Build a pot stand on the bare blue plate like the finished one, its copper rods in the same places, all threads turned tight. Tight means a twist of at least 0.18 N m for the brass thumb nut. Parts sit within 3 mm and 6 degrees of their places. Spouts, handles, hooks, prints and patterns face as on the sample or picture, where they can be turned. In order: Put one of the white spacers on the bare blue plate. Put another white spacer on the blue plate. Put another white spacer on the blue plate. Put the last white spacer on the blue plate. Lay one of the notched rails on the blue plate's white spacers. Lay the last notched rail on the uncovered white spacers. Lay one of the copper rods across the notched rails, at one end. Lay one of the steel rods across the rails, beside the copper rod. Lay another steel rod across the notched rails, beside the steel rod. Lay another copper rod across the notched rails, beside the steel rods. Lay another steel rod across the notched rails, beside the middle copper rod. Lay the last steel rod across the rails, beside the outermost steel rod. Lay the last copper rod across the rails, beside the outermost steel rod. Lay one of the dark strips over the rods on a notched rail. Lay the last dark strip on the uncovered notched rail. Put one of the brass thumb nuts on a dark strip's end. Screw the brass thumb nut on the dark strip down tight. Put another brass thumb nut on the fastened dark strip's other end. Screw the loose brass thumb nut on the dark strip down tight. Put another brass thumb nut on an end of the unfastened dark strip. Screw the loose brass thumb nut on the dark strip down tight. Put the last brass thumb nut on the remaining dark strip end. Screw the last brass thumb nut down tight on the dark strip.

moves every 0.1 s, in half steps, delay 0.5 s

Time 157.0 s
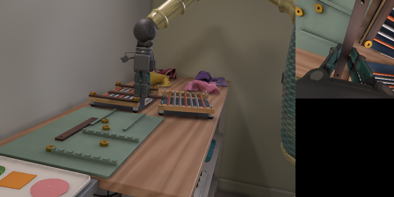C514 R498565531499600500521500598026e588438578

R591506508501494498500e575504522
R570512507501494498500e556508517
R545514504e533508510
R523512502e511506504
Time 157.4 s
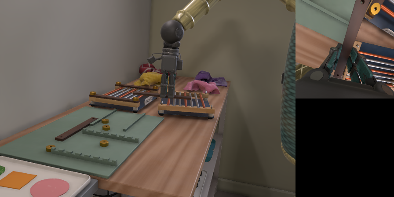C514 R523565534499600500515500599026e609436584

R508508501e502502501
R502506501e497502501
Re497502501
hold
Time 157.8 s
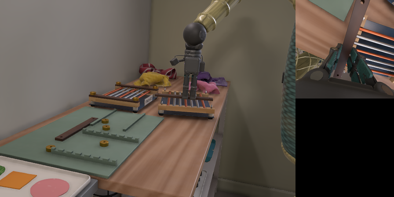C514 R541567536499600500510500599026e622437589

hold
R499502508496500500500
R500504517491498501500
R499506525487498501500
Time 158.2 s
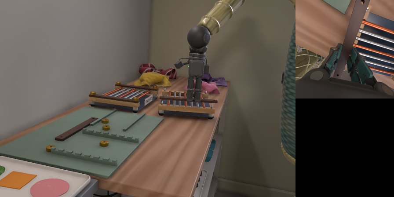C514 R543569536500600500510500599026e622437589

R498508527487500501500
R498510516491500501500
R499512504
R499512497
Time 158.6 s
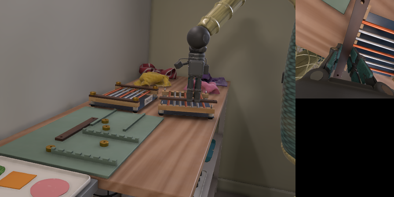C514 R543570538500600497509503599026e625440591

R499512497e496512505
R500512500e498514506
R499514502e495508502
R499510502e496502500
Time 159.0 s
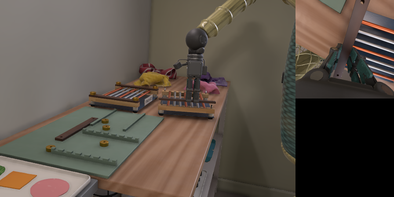C514 R543572542499599489509511599026e630445594

R502508501502498501500
R503506499508498501500
R501504498515498499500
R499502497514498497500
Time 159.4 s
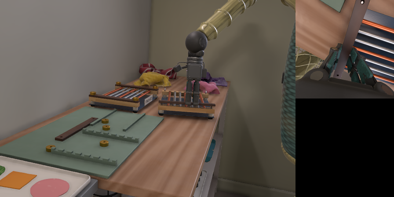C514 R542575542499599489510511599026e629447595

R499500497509498499500
R501500498504500500500
R501500498503500499500
hold
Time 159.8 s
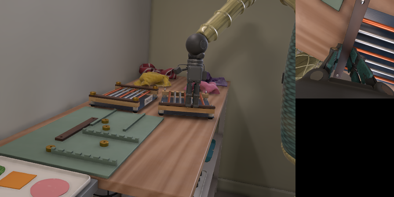C514 R543576542499600495510505599026e624444593

hold
R500500500500500500510
hold
hold
